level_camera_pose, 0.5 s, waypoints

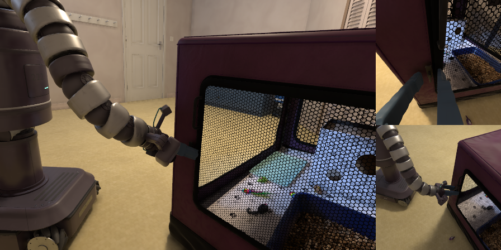R 33 301 668, 70 47 53, 65 -13 -74, 46. Camera 759, 2 29 96, 100 -5 0
R508575417570547553565487426046

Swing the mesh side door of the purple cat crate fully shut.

R507575417574544552561489422027
